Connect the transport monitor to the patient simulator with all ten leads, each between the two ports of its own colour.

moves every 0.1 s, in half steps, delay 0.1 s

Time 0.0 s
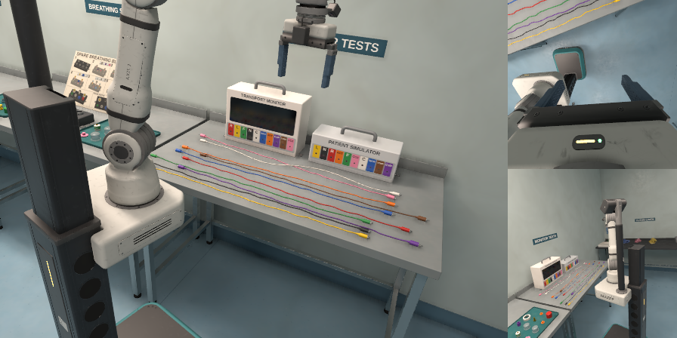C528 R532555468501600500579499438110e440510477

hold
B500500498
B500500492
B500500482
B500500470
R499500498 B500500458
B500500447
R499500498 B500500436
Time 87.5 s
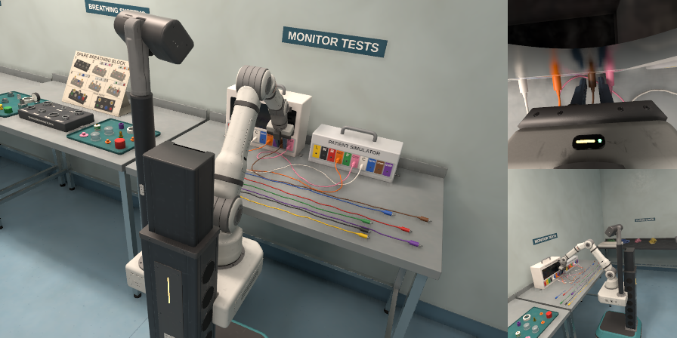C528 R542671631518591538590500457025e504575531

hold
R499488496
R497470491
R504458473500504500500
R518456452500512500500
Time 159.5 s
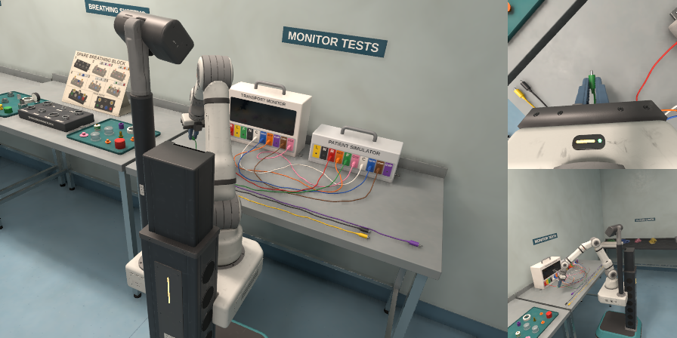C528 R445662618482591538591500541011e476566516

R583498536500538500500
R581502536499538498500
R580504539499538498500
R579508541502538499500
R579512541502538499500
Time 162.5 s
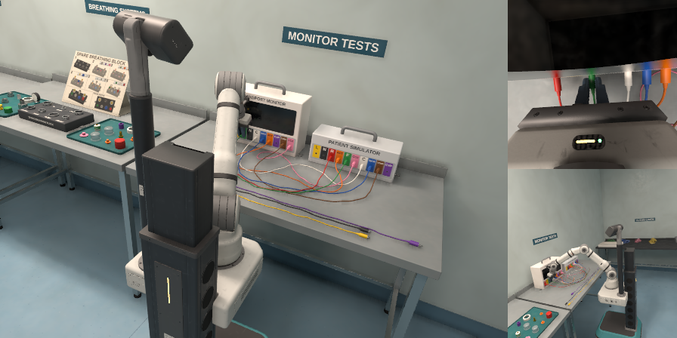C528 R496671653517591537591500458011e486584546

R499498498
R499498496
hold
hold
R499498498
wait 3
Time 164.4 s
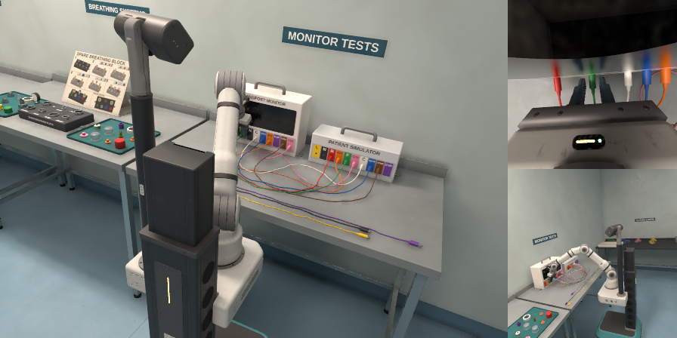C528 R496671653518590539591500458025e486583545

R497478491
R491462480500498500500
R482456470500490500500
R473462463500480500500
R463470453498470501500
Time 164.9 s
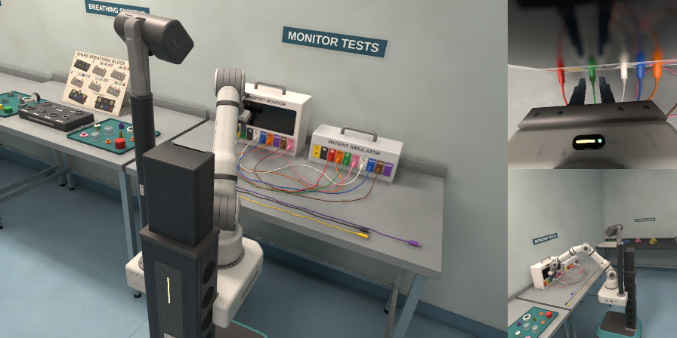C528 R494665649517590539592500460025e485579540

R455476445498464501500
R450484443500464500500
R450488443500464500500
R448492444500464500500
R448496444500462500500
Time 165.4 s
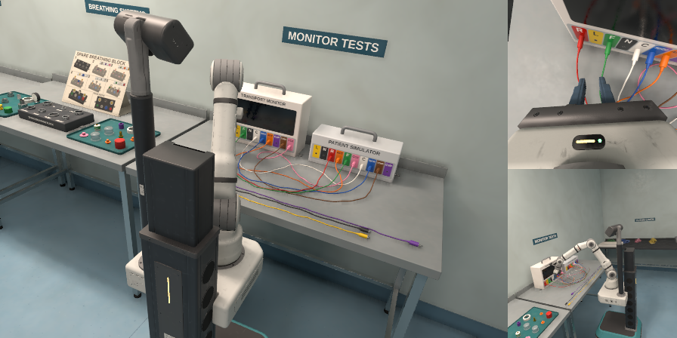C528 R482659635504590542600500491025e484570525

R447500442498462501500
R447502442498464501500
R447504442498464501500
R445506442499462503500
R448508444501462502500
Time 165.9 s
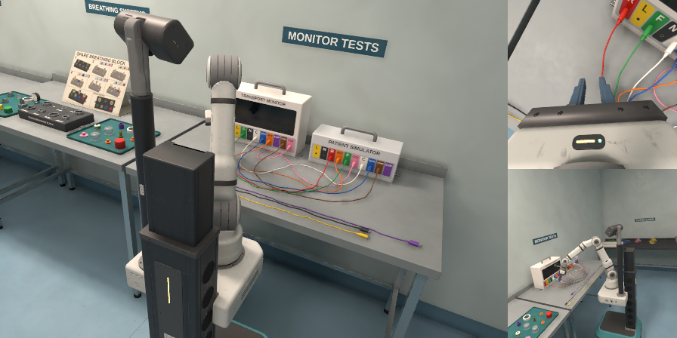C528 R468659619490591541597499526025e482565513

R448510444500464500500
R447512442500464500500
R447516442498462501500
R448518444498462501500
R450520443498462501500
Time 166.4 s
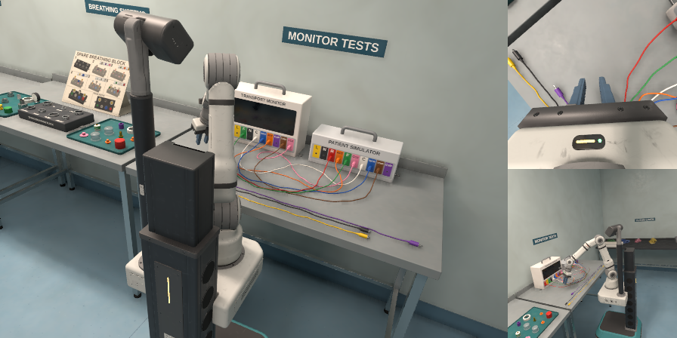C528 R453662603476590535582499557025e481562504

R450524445500464500500
R453528446500464500500
R457534453498466501500
R466536461498468501500
R479534475500476500500
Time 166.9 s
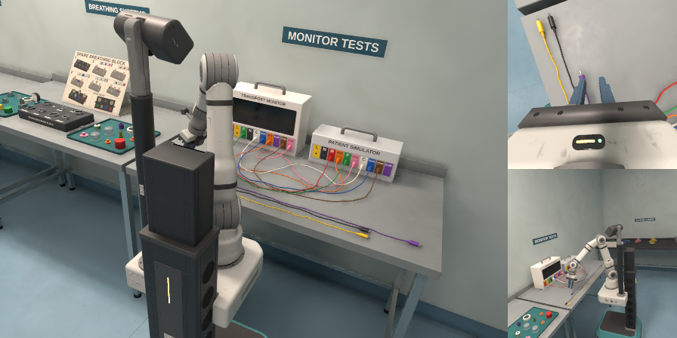C528 R440670589466591525558500581025e479562502

R489528487501484502500
R494516496
R499506498500498500500
hold
R500498500
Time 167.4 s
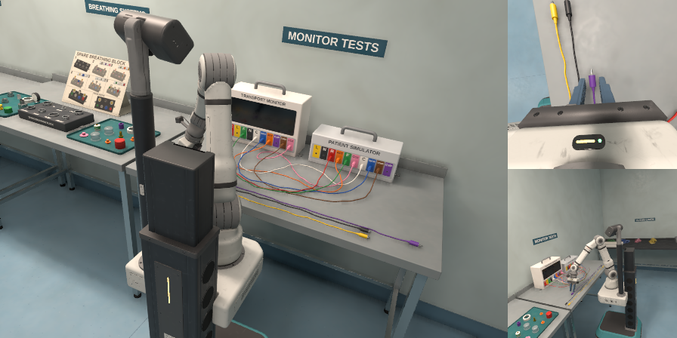C528 R437676585463591520547500588025e478563506

R500502500
R500516500500498500500
R502528499500496500500
R502530499
R499524498
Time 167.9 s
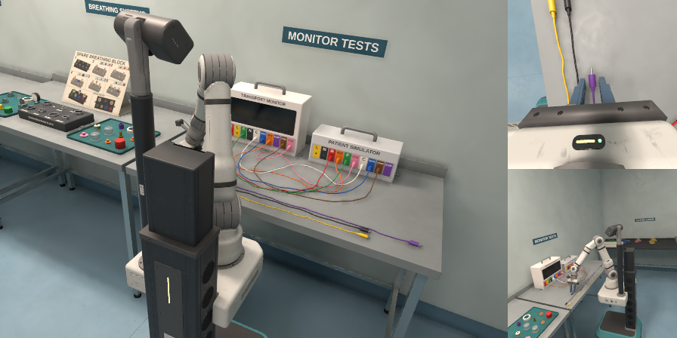C528 R437680585462591519545500589025e478563508

R500514500
R500508500
hold
R500500500500498500475
hold
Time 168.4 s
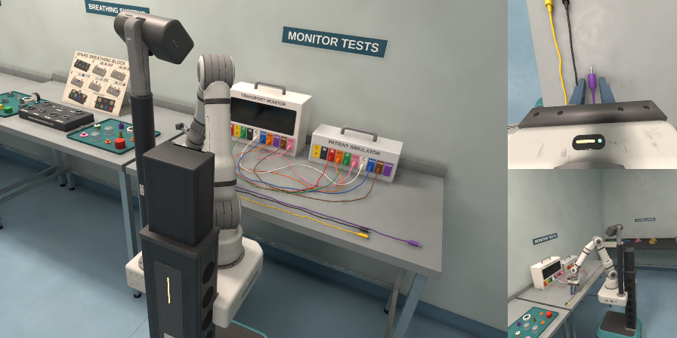C528 R437683585462591520545499589025e477564510

hold
hold
hold
hold
R506480511500512500500
R512460523500522500500
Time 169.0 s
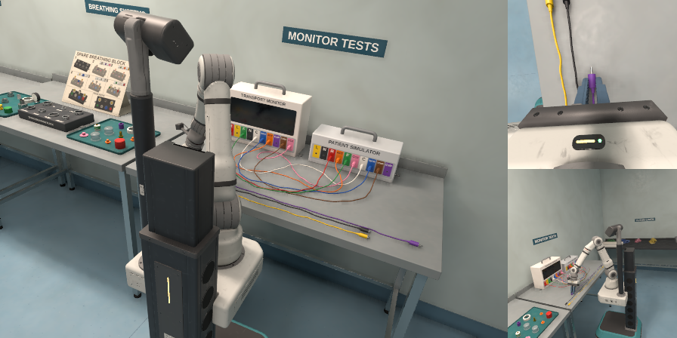C528 R437683585462591519544499590013e477564511

R521450546500530500500
R532452565500534500500
R543460580500536500500
R549466585500538500500
R554474587500538500500
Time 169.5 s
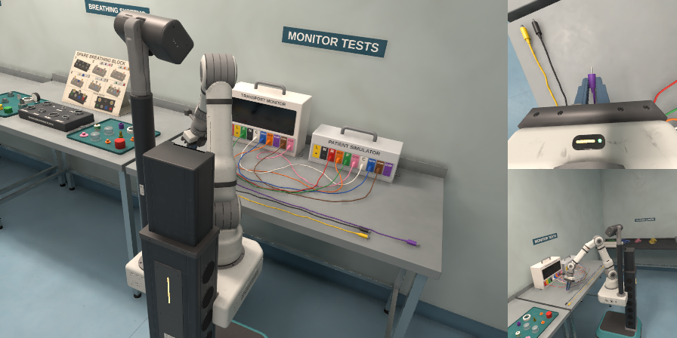C528 R444671599469591528567500574013e479564509

R560478586502538499500
R568482579502538499500
R574486570499538498500
R585490558499538498500
R593492547502538499500
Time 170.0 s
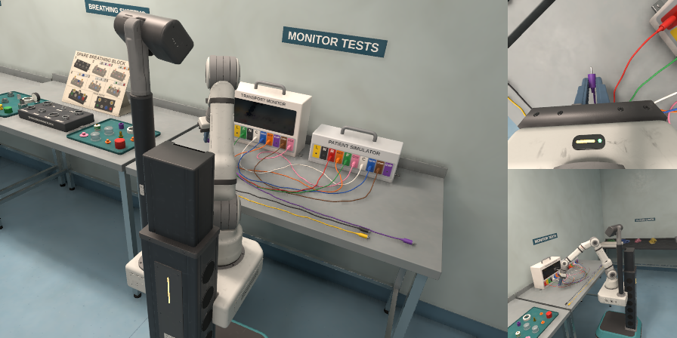C528 R461665621481591537589500546013e482567519

R599494531502538499500
R602498517500538500500
R605500505500536500500
R606500497501536497500
R604502491501538497500
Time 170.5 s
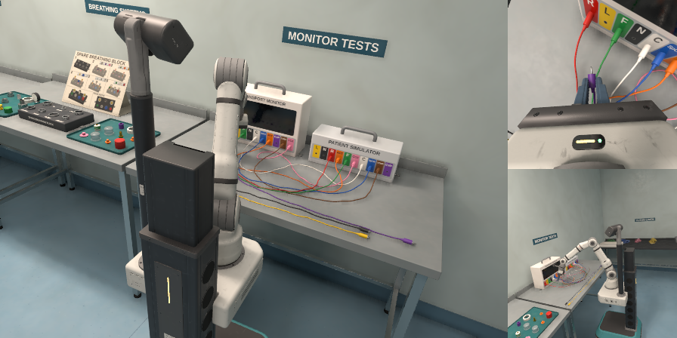C528 R488664629494591542599501512013e488568522

R603504487499538498500
R605508486500538500500
R604512489500536500500
R596518496499534498500
R582522505499532498500
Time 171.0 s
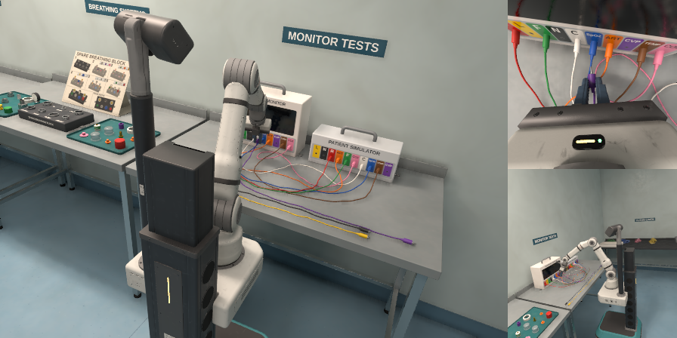C528 R517666626509590542597501477013e495569522

R559522514499526498500
R540520518500518500500
R520512515
hold
hold
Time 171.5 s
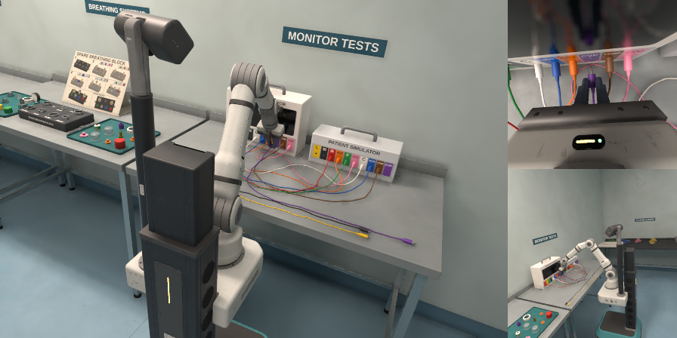C528 R532671629518591538591500458013e500573529

hold
hold
R502498506
R506498513
R509500514
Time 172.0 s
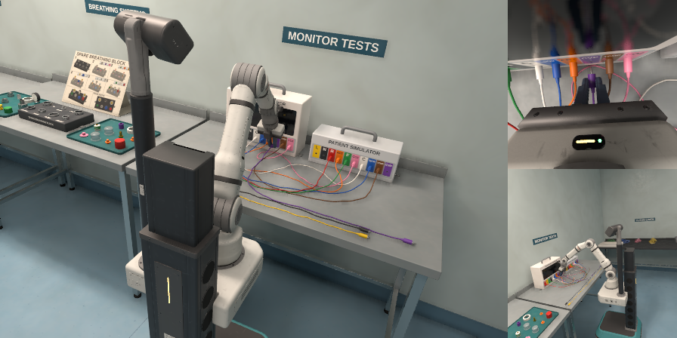C528 R532671630518591539591500458013e500573529

R506500513
R506498513
R507500515
R508498518
R508496516
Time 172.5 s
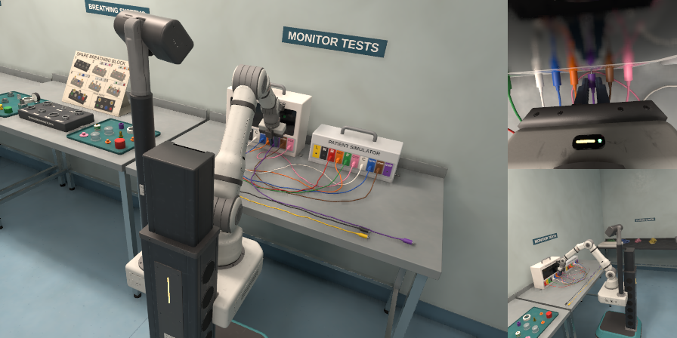C528 R534671633517591538591500458013e501575532

R508496518
R509498522
R509498522
hold
R504498507
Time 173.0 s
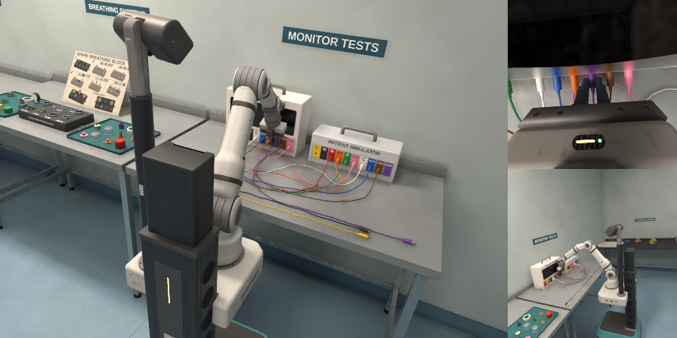C528 R535671635517592536591500458013e502577534

R500498500
R499498498
hold
R499496498
hold
R499496498500500500512
hold
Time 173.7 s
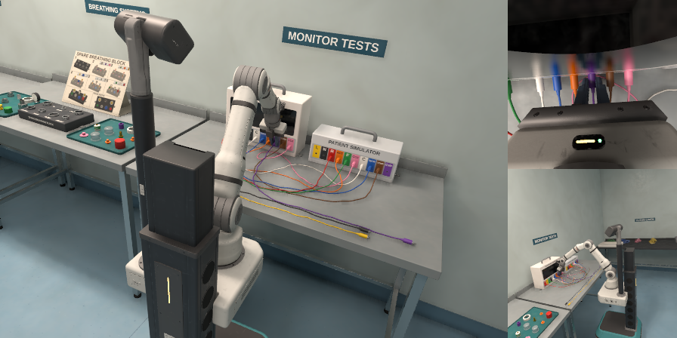C528 R535671635518591538591500458013e502576533

hold
hold
R499498498
R496482493
R494464483500502500500
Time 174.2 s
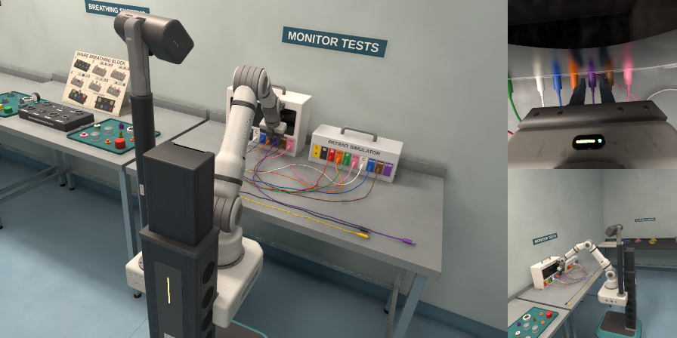C528 R534671635518591538591500458025e501576533

R505456458500508500500
R520460434500516500500
R538468418500522500500
R550478410499526498500
R558486407500528500500
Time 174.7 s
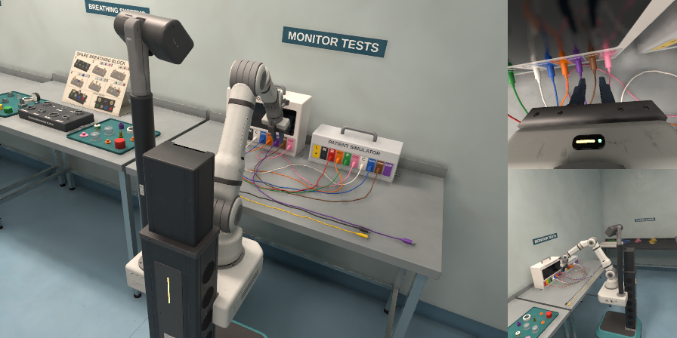C528 R538661621522591537586500449025e499569520

R562490406500528500500
R564494405498528501500
R564494407497528499500
R564496407497528499500
R566498407500528500500
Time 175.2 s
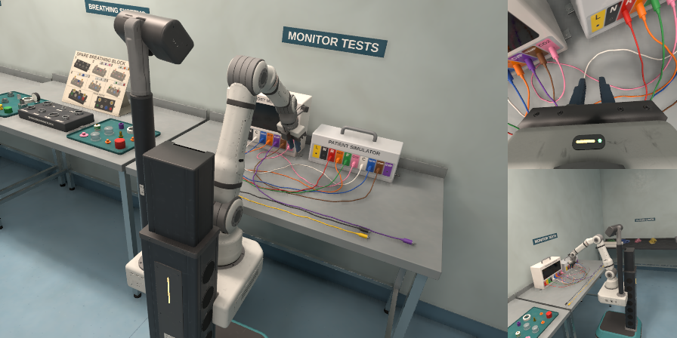C528 R555659596530591530570500428025e499563505

R567500409500528500500
R567502409498528501500
R567502410497528499500
R567502410499530498500
R567504409499528498500
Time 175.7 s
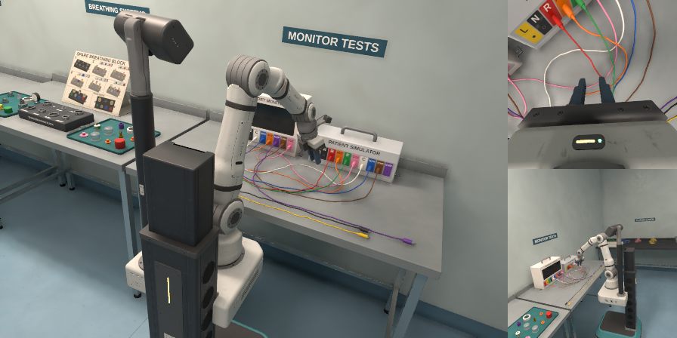C528 R573659571537591521549500413025e500561496

R567504409500528500500
R567506410498528501500
R567506410497528499500
R567508410499528498500
R567508410500528500500
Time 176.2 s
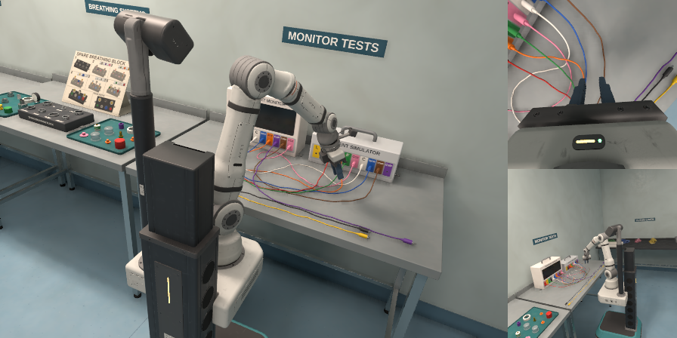C528 R591660546541591510524500403025e503561492

R567510410498528501500
R568510412497528499500
R568512412499528498500
R567514410500528500500
R569514410500528500500
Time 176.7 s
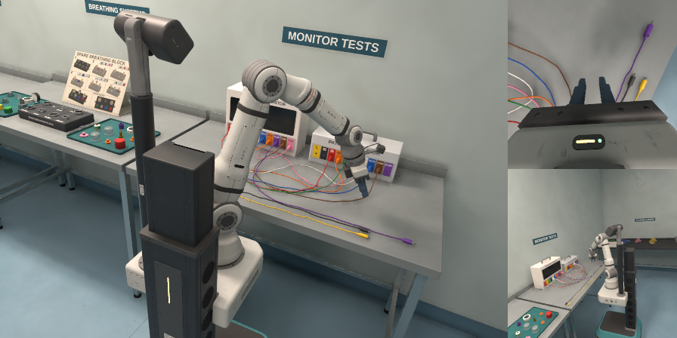C528 R609663522542591500498500400025e512563490

R568516412497528499500
R566520413497528499500
R567522415499528498500
R562526421499528498500
R553530432500524500500
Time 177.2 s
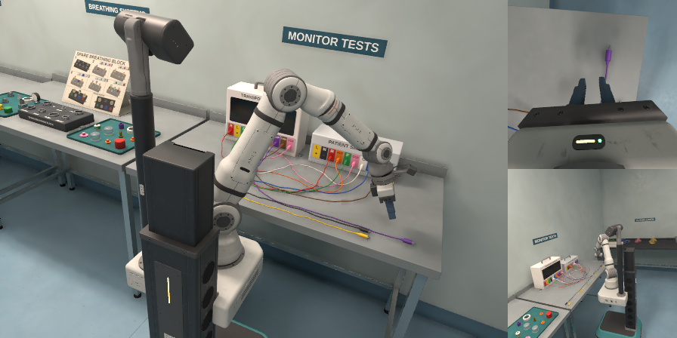C528 R628668498540591488472500404025e526568488

R538532450500518500500
R525530467497512499500
R512518485497506499500
R503506497
hold
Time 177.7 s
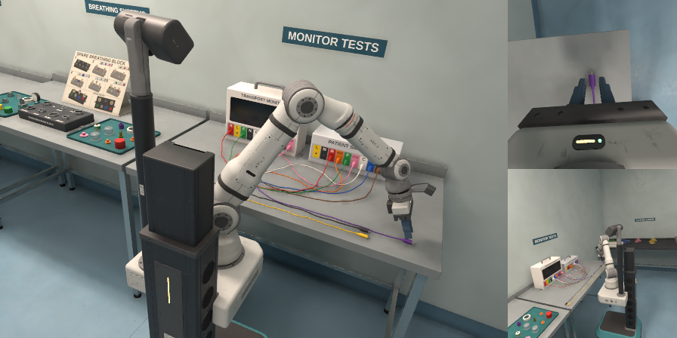C528 R637675486538591482458500409025e537573486

hold
R501516502500502500500
R502530499500504500500
R502532499
R500524500
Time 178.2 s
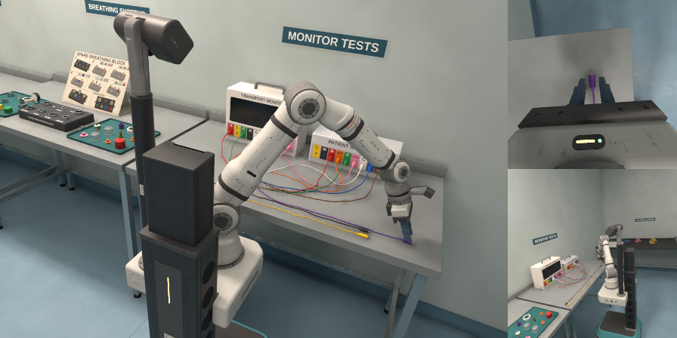C528 R637679486538591481456500410025e538574486

R500516500
R500510500
hold
hold
hold
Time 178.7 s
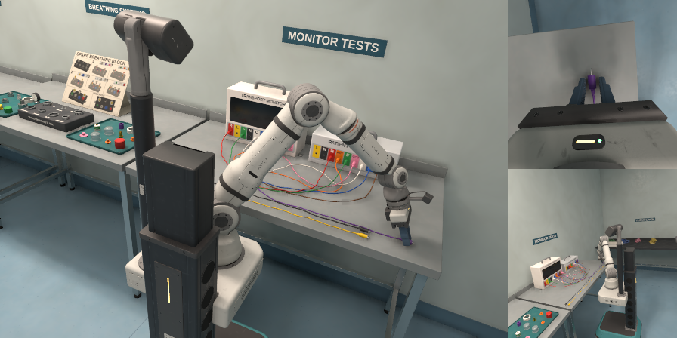C528 R637682486538590481456500410025e540575486

R500502500500500500475
hold
hold
hold
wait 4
R501484502501490502500
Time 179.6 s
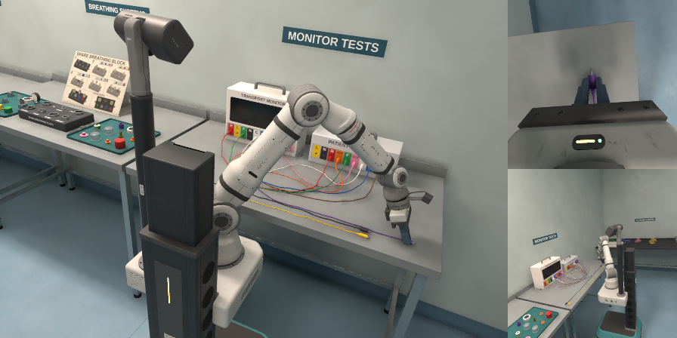C528 R637682486539590481456500410013e540575486

R501464510501478502500
R501446527500470500500
R502442546500464500500
R504448562500462500500
R503458573500462500500
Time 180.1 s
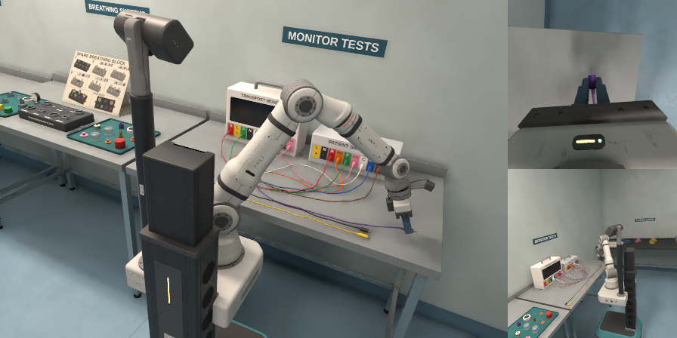C528 R638673492541591490476500403013e535572486

R502466582502460499500
R502472583502460499500
R504480583500462500500
R505486585500462500500
R504490587502462499500
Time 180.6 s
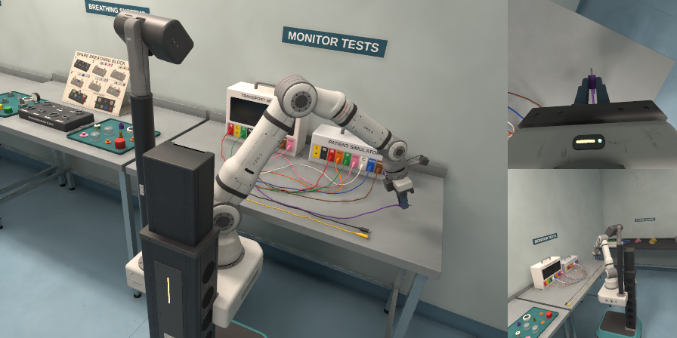C528 R638664513542591505512500401013e532571490

R504492587502462499500
R505496587500462500500
R505500587501462502500
R505502587502460499500
R505506587502460499500
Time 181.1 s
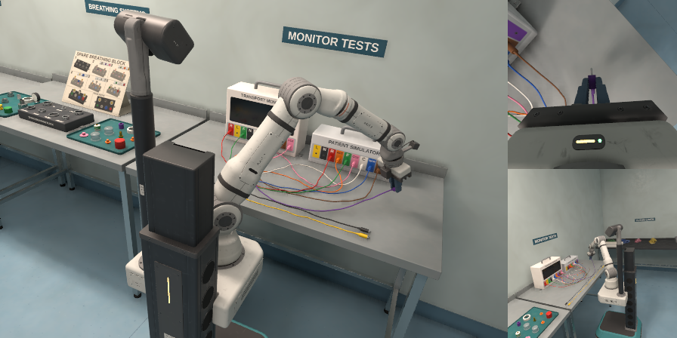C528 R639662537537591519546500411013e536574497

R507510586500462500500
R509512584500462500500
R510514583502462499500
R510518581502462499500
R512522574500464500500
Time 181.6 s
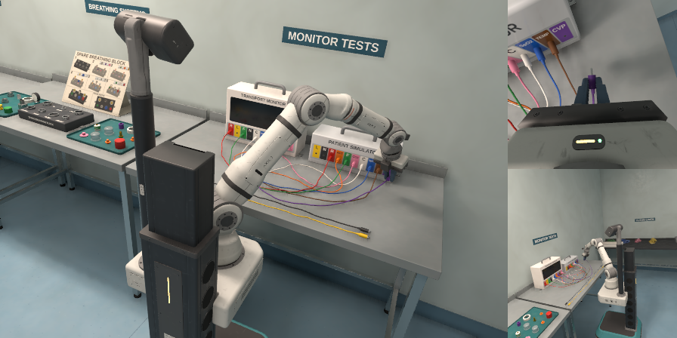C528 R641665560528591532575500434013e545583505

R513524565500468500500
R514522548502476499500
R511518534502482499500
R506508517
R502502506
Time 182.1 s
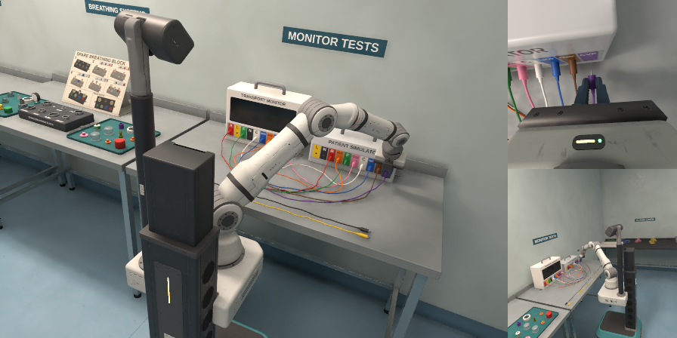C528 R645671576519591538590500457013e554594513

R500500500500500500500
hold
hold
R502500506
R506500513
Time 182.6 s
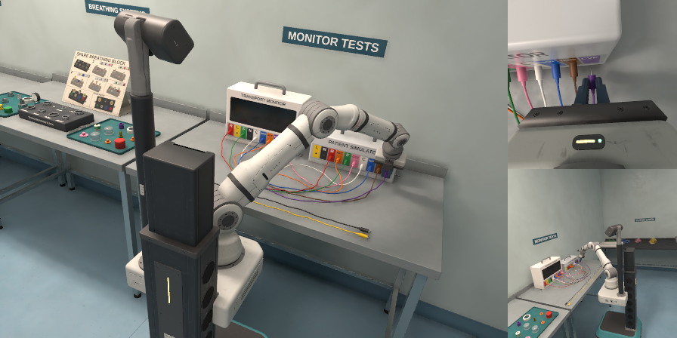C528 R645671577518591538591500458013e554595513

R509500514
R508498512
R506500513
R506500513
R507500515
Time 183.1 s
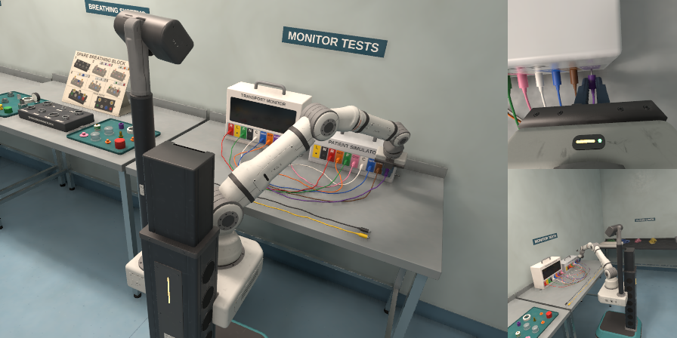C528 R647671580518591538591500458013e556598516

R508500516
R510500518
R511500520
hold
hold
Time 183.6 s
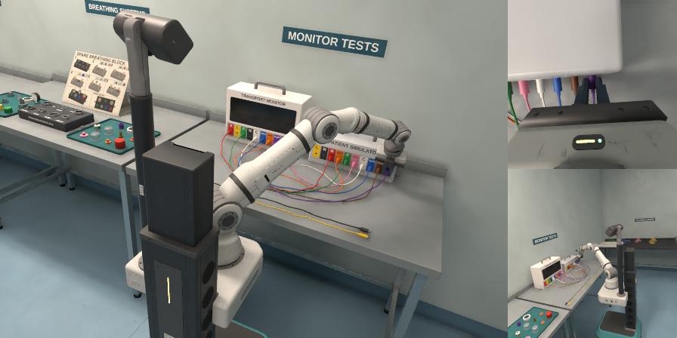C528 R648671582517591537591500458013e558601517

R504500507
R500500500
R499500498
hold
hold
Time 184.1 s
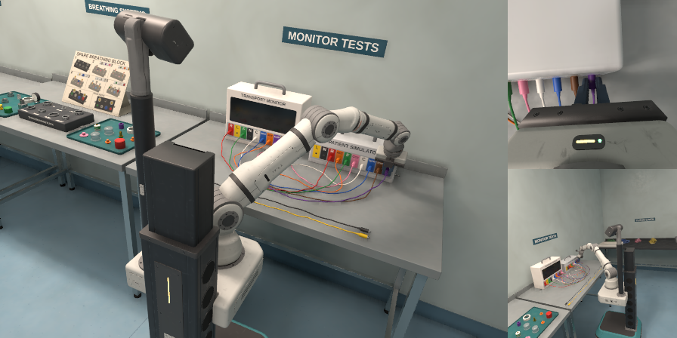C528 R648671582518591538591500458013e557600517

R499500498500500500512
hold
hold
R499498498
hold
hold
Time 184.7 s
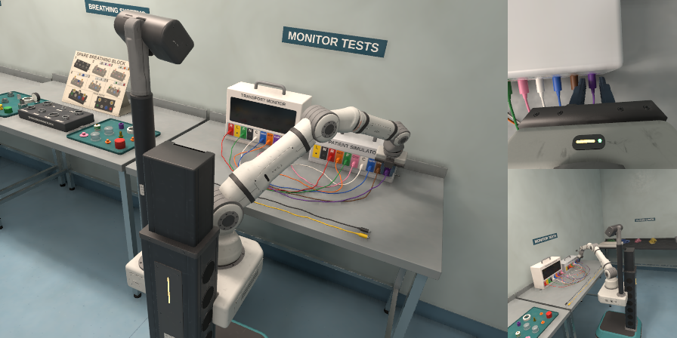C528 R647671582518590538591500458025e557599517

R499490496
R497470491
R491458478500506500500
R484458463500516500500
R475464449500526500500
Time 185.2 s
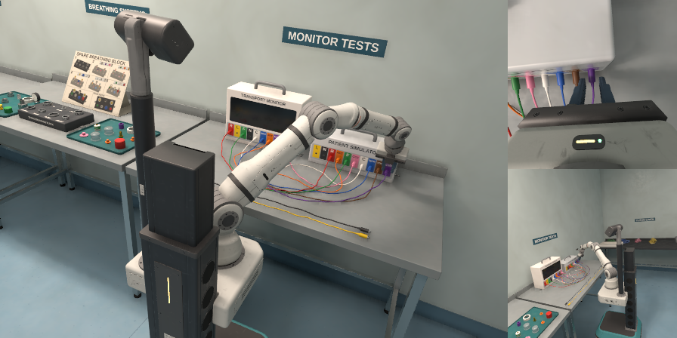C528 R646665579520590538589500455025e555596515

R469472439500532500500
R467480431498536501500
R466486429498538501500
R465490427500538500500
R465494427500538500500
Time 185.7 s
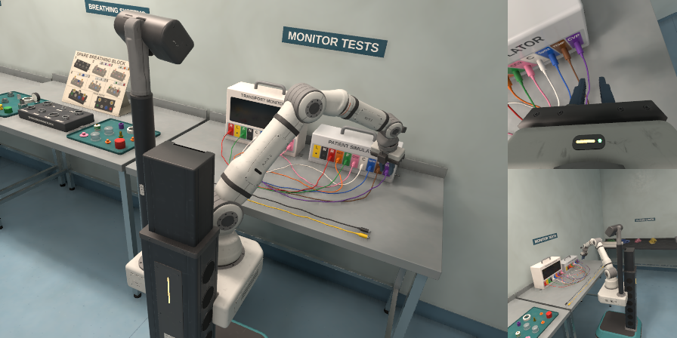C528 R638659561531590530570500429025e542580506

R464498428499538503500
R462500428499538503500
R463502426500538500500
R463504426500538500500
R464506428498540501500
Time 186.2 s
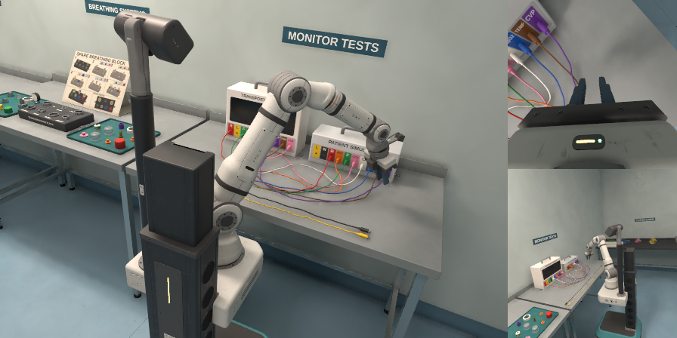C528 R628659541539590518540501408025e528570498

R464508428498540501500
R463510426498538501500
R463512426500538500500
R462516428500538500500
R462518428498538501500
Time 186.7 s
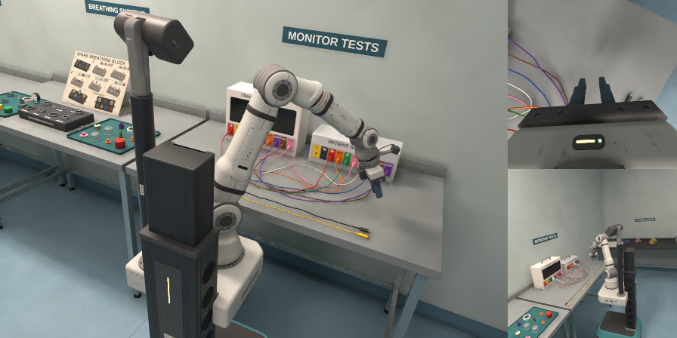C528 R618662521543590503505501400025e518565491

R462522430498538501500
R463526432500538500500
R464530436500538500500
R469534443498536501500
R475534458498530501500
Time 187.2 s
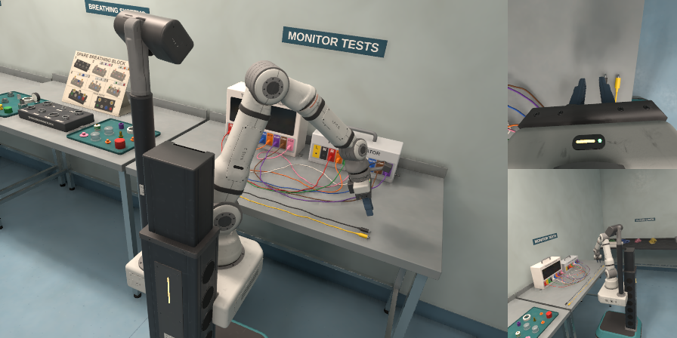C528 R608669503541590488470501405025e512563487

R485534473500522500500
R494526487500514500500
R499512496
hold
hold
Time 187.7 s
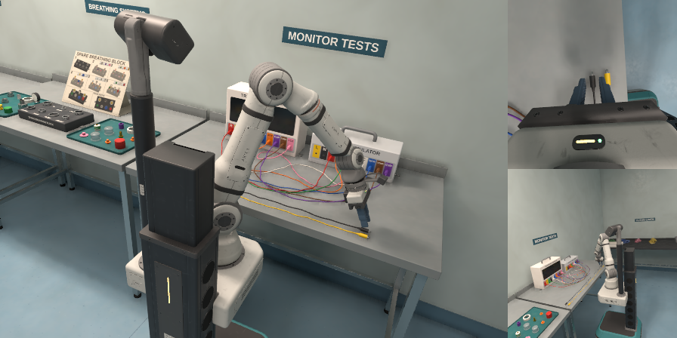C528 R605676498538590482456500410025e514563488

R497514503500504500500
R494528506500506500500
R495532504
R498524501500502500500
R500516500
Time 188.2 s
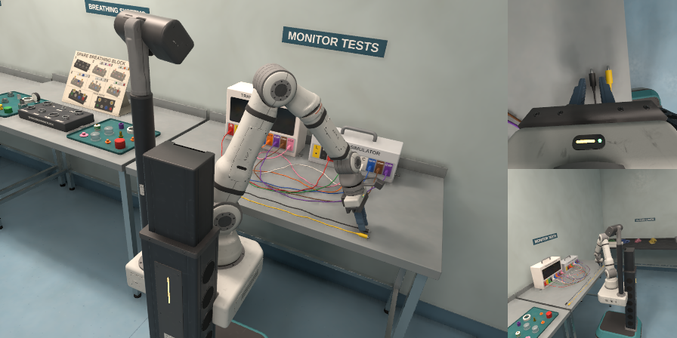C528 R604681498538590480454500411025e517564489

R501508502
R500504500
hold
hold
R500502500500500500475
hold
